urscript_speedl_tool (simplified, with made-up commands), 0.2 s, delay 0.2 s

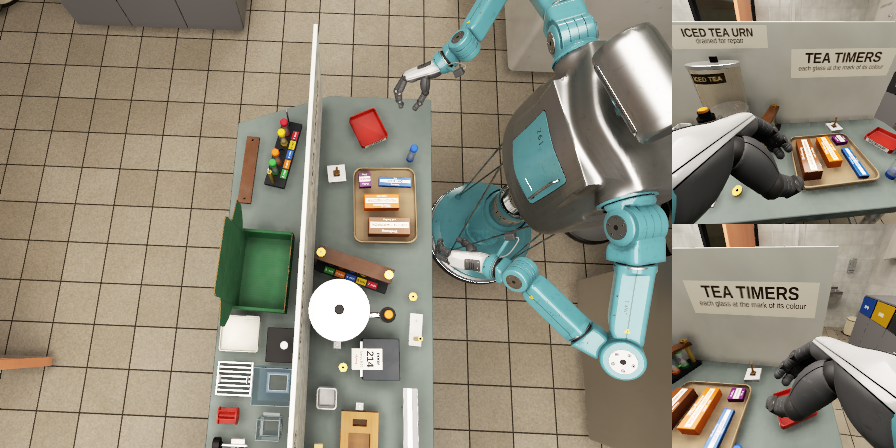R 219 1265 690, -17 76 -62, -97 0 26, 26, tips 15 26 124, 24 67 126, 7 67 126. L 324 1285 272, -14 77 63, 98 0 22, 37, tips 15 -20 125, 24 -73 126, 6 -73 125. Base. Camera 1504, 0 97 25, 100 0 0

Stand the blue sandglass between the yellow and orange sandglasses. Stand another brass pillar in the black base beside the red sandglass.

right: speedl(in_tool([0.000, 0.000, 0.000, 0.00, 0.00, 0.00]), a=5)
right: rq_move(186)
right: set_thumb([0.000, 0.000, 0.000])
right: set_index([0.000, 0.000, 0.000])
right: set_middle([0.000, 0.000, 0.000])
left: speedl(in_tool([0.000, 0.000, 0.000, 0.00, 0.00, 0.00]), a=5)
left: rq_move(156)
left: set_thumb([0.000, 0.000, 0.000])
left: set_index([0.000, 0.000, 0.000])
left: set_middle([0.000, 0.000, 0.000])
set_base([0.051, 0.138, -0.17])
